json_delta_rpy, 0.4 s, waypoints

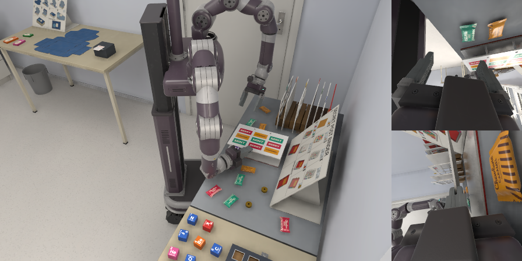R 263 -284 56, 81 58 -7, -3 -7 -100, 3. L 286 5 85, -37 -52 -77, 63 -75 21, 94. Base. Camera 100 -1232 1016, -6 75 -66, 100 4 -5

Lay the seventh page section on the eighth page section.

{"right": {"position": {"x": -0.1, "y": 1.5, "z": 1.5}, "rotation": {"roll": -4.1, "pitch": 1.8, "yaw": -0.1}, "grip": 0.00}, "left": {"position": {"x": -0.1, "y": 0.2, "z": 0.0}}}
